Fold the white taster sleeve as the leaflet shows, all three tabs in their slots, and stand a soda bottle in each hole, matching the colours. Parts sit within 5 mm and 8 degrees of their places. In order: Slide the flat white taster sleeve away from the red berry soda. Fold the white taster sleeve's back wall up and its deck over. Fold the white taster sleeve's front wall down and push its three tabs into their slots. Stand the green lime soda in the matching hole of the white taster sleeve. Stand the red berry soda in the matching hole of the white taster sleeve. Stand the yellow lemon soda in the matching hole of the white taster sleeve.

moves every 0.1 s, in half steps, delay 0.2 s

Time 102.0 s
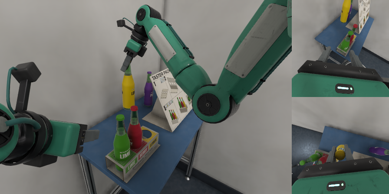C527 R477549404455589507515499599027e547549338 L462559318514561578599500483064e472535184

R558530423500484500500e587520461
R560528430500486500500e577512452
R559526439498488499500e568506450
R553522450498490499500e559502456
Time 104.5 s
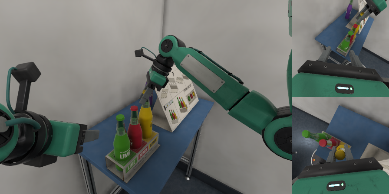C527 R496571376455589499496500600027e581554314 L462559318514561578599500483064e472535184

R503516500
R503506500
hold
hold
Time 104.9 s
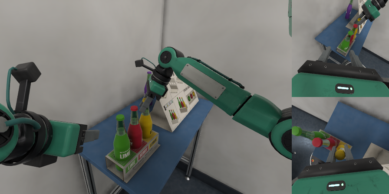C527 R496579376455589499496500600027e584553313 L462559318514561578599500483064e472535184

hold
R503502500500500500521
hold
hold
hold
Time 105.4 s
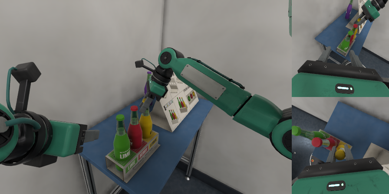C527 R496579376455589499496500600041e584553313 L462559318514561578599500483064e472535184

R507488500
R514468500
R523448502500500500507
R530434502
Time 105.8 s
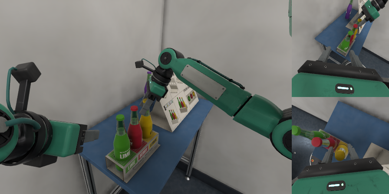C527 R497578376455589499496500600048e584553313 L462559318514561578599500483064e472535184

R533424502499498502514e497504518
R536418501e494504525
R536424504498500499500e493504524
R536436504e492502521
